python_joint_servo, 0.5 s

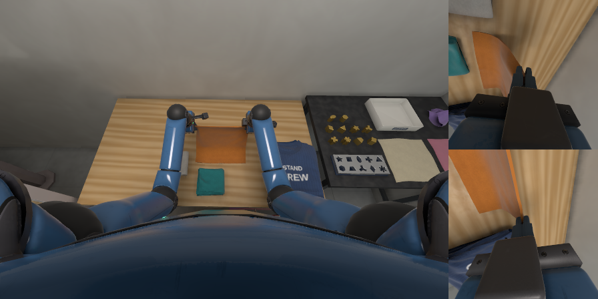R joints -10 14 93 1 -85 -81, 595 -119 1009, 36 8 -93, 93 1 37, 3. L joints -5 14 94 4 -86 95, 594 155 1010, 36 -10 -93, 93 1 36, 7. Torso joints 836. Base. Head 0 63. Camera 94 0 1742, 46 0 -89, 0 -100 0
right.servo_j([-0.181, 0.253, 1.617, 0.010, -1.488, -1.409])
right.gripper.move(0.003)
left.servo_j([-0.087, 0.238, 1.640, 0.073, -1.501, 1.654])
left.gripper.move(0.007)
torso.move(0.836)
base.move(0.000, 0.000, 0.000)
head.move(0.001, 1.098)

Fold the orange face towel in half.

right.servo_j([-0.168, 0.360, 1.377, 0.010, -1.352, -1.426])
right.gripper.move(0.000)
left.servo_j([-0.080, 0.341, 1.404, 0.076, -1.358, 1.637])
left.gripper.move(0.008)
